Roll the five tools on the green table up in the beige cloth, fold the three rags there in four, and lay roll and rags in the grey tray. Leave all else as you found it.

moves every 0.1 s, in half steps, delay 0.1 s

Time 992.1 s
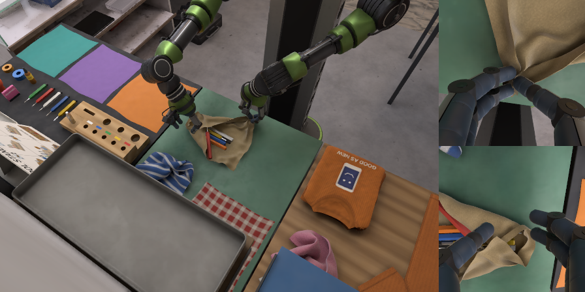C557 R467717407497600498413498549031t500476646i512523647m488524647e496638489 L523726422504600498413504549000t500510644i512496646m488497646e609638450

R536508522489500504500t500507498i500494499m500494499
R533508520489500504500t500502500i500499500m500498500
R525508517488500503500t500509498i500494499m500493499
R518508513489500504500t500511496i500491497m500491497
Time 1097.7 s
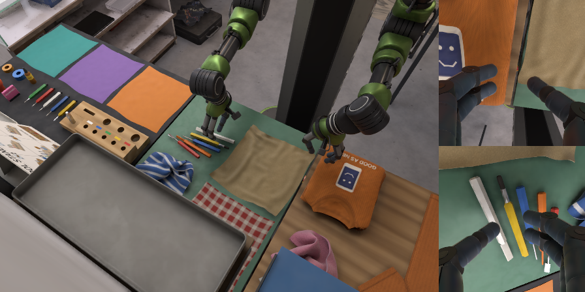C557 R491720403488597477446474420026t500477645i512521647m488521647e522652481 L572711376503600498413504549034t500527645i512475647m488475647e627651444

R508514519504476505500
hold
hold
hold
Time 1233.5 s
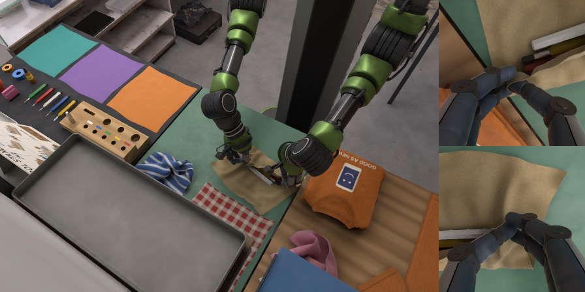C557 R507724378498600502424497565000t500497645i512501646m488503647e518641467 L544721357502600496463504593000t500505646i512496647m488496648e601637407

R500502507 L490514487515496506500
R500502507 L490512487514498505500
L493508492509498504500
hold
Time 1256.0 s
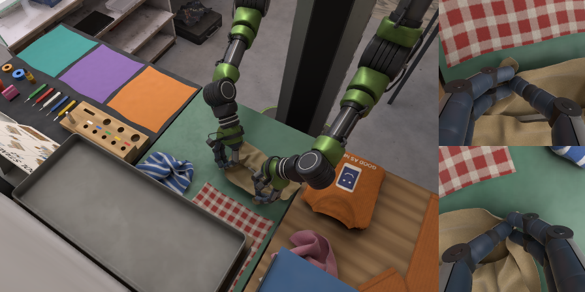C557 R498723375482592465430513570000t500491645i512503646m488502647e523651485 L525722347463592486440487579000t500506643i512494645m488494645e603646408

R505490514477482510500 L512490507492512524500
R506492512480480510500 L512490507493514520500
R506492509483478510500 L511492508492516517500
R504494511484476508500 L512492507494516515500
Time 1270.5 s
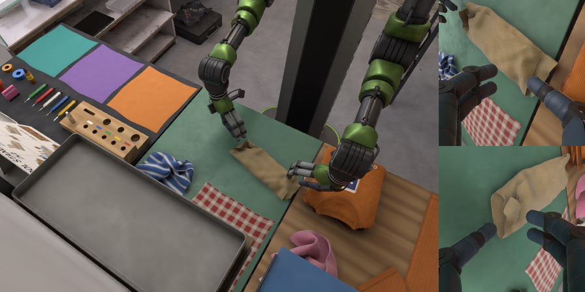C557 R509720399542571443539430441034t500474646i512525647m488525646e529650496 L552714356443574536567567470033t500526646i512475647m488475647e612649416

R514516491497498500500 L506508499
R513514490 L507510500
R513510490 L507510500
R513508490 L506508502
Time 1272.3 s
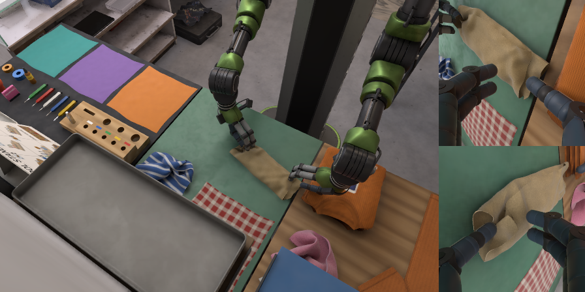C557 R515724392543570443540428443031t500475646i512523647m488523646e526651493 L554718355443573537567568469033t500525645i512475647m488475647e612649416

Rt500505500i500495500m500495500
R498500503t500505500i500495500m500495500
R496500502t500505500i500495500m500495500
R496502502t500505500i500495500m500495500
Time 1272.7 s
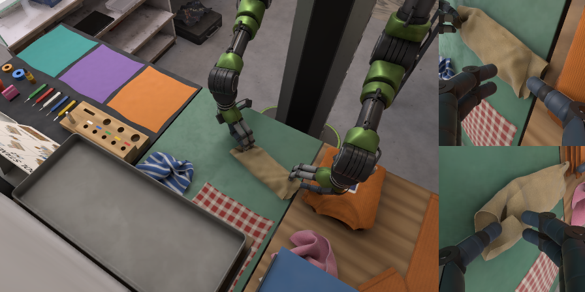C557 R515724393543570443540428443019t500481646i512517647m488518647e526651493 L554718355443573537567568469033t500526646i512475647m488475647e612649416

Rt500505500i500495500m500495500
R498502503t500505500i500495500m500495500 Lt500504501
Rt500505500i500495500m500495500
R498502503t500505500i500495500m500495500 Lt500504500
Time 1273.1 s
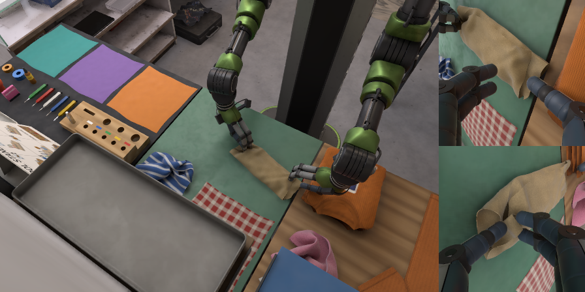C557 R514725393543570443540428443008t500487646i512512647m488512647e526651493 L554718355443573537567568469034t500526646i512475647m488475647e612649416

R498502503t500505500i500495500m500495500 Lt500503500
R496502502t500505500i500495500m500495500
R496500502t500505500i500495500m500495500
R496500502t500505500i500495500m500495500
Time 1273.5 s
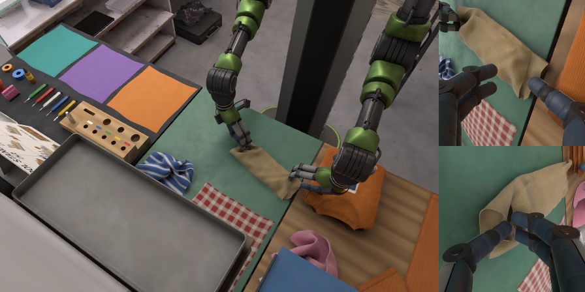C557 R513725393543570443540428443000t500493646i512507647m488507647e526651493 L554718356443573537567568469034t500527645i512475647m488475647e612649416

Rt500506500i500494500m500494500
Rt500504498i500497498m500496498 Lt500502500
Rt500511495i500492497m500490496
Rt500517491i500487494m500485493
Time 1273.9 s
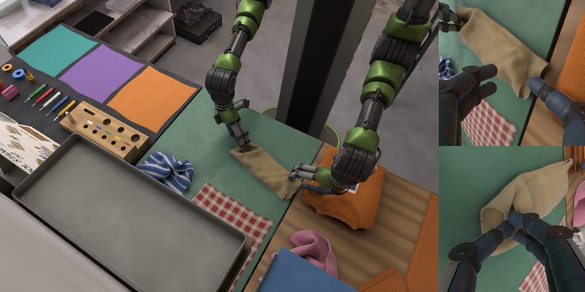C557 R513725393543570443540428443000t500494647i512504648m488506648e526651493 L554718356443573537567568469034t500527645i512475647m488475647e612649416

Rt500518491i500487494m500484493
hold
Ri500488494 Lt500502501
Lt500501501
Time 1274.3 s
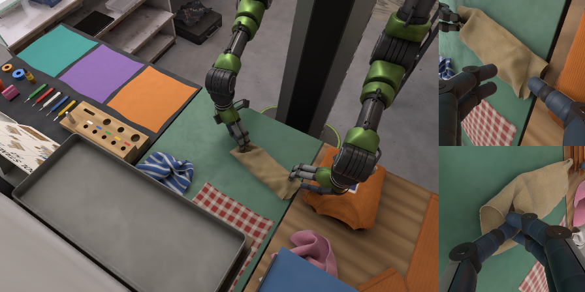C557 R513725393543570443540428443000t500497646i512502647m488505648e526651493 L554718356443573537567568469034t500527645i512475647m488475647e612649416

hold
R500498503501504498500
R498494503504510495500
R495488504504516491500
R492486504506518489500
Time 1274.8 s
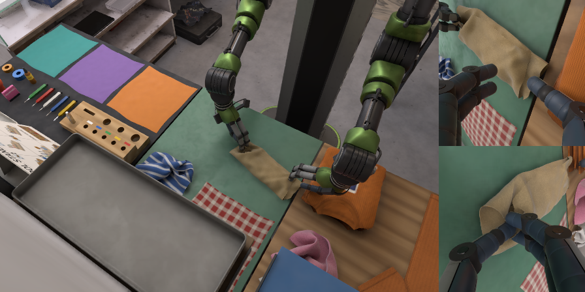C557 R513725393542570442537429441000t500497646i512502647m488505648e527651493 L554718355443573537567568469034t500526646i512475647m488475647e612649416

R493486502507520488500 Lt500501500
R494486501507520488500
R496484499508522486500
R494484498508524483500
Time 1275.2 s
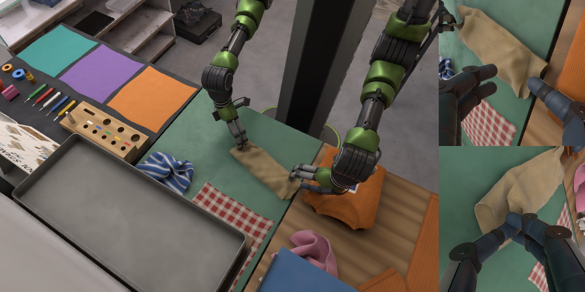C557 R511722393540569440523429433000t500497646i512502647m488504648e527651492 L554718356443573537567568469034t500526646i512475647m488475647e612649416

R495484496510526480500
R495486494510528480500
R494486491511528478500
R494486491510528477500
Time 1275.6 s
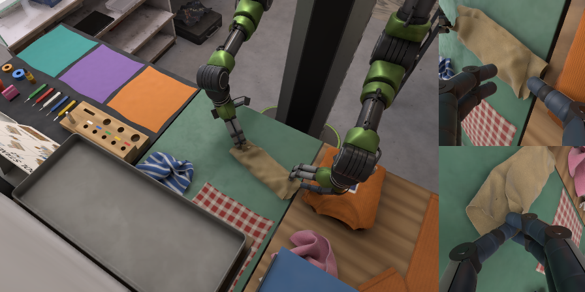C557 R510720392538568437503432427000t500497646i512502647m488504648e526651490 L554718356443573537567568469034t500526646i512475647m488475647e612649416

R496488492509522482500
R498492496506514489500
R498496499m500486493
hold
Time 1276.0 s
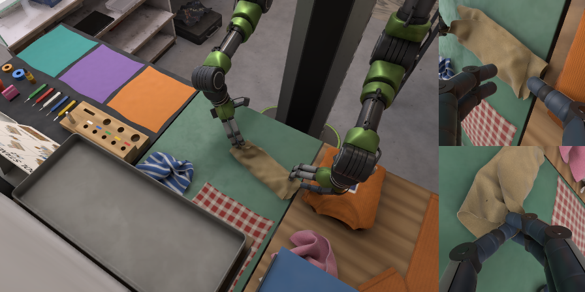C557 R509718391537568436490435425000t500497646i512502647m488504647e525651489 L554718356443573537567568469034t500526646i512475647m488475647e612649416

hold
R497496498500510493500
R495494494504520485500
R492492491506528479500
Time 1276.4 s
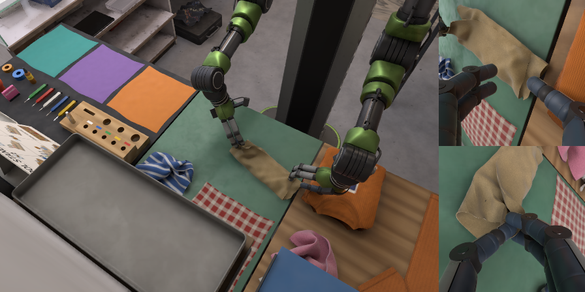C557 R509718390536567435484436425000t500497646i512502647m488504647e525651488 L554718356443573537567568469034t500526646i512475647m488475647e612649417

R493492492508530476500
R493492492508530476500
R493494492508528476500
R493494490507528478500
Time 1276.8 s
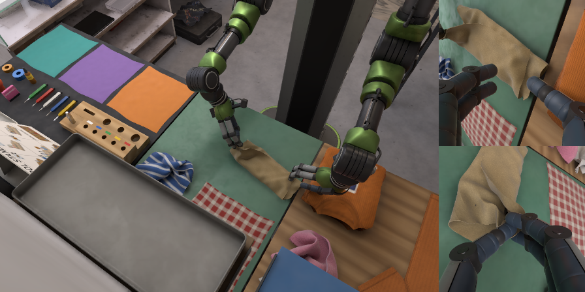C557 R507717389534565432462443427000t500497646i512502647m488504647e524651487 L554718356443573537567568469034t500526646i512475647m488475647e612649417

R492496491508528476500
R492498491508530476500
R492498491510530477500
R492498491510530477500
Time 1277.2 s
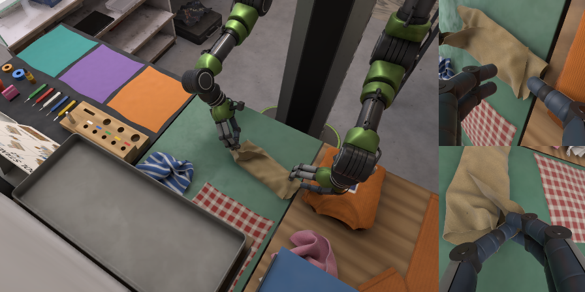C557 R506716387530564430442454433000t500497646i512502647m488504647e523651485 L554718356443573537567568469034t500526646i512475647m488475647e612649417

R493498492510530477500 Lt500501500
R493498492510530477500
R492498491510530477500
R492498491510530477500
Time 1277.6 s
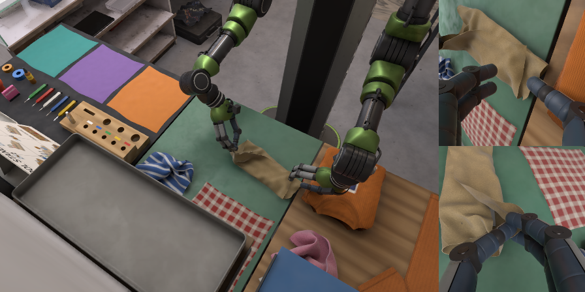C557 R504716385526565429425467442000t500497646i512502647m488504647e523651484 L554718356443573537567568469033t500526645i512475647m488475647e612649417

R492500491510532477500
R493500492510532477500
R493500492510530477500
R493498492511530478500
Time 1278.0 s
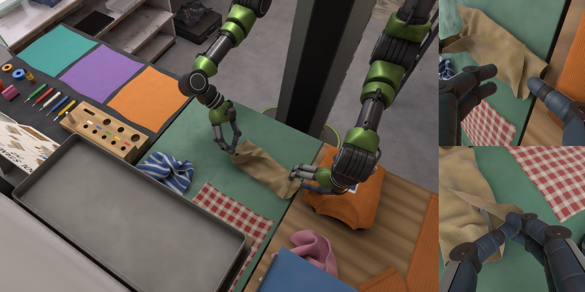C557 R503716383522566428412481456000t500497646i512502647m488504647e522651484 L554718356443573537567568469033t500526645i512475647m488475647e612649417

R493498492510530480500 Lt500502500
R492500491512532481500
R493502492510532483500
R493504492510532483500
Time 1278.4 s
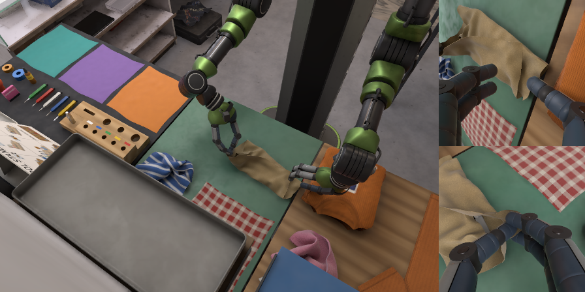C557 R501716382516569429404495473000t500497646i512502647m488504647e522651484 L554718356443573537567568469034t500526645i512475647m488475647e612649417

R493504492510532483500
R493504492512532481500
R493504492512532481500
R493506492512532481500 Lt500502501
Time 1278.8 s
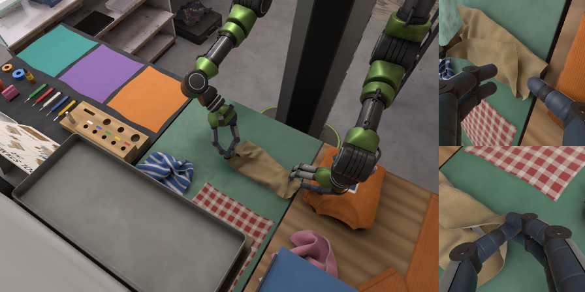C557 R500717380511572432401507492000t500497646i512502647m488504647e523651484 L554718356443573537567568469034t500526645i512475647m488475647e612649417

R494506491510532483500
R496506492512532484500
R496504492514530488500
R495504494516528489500
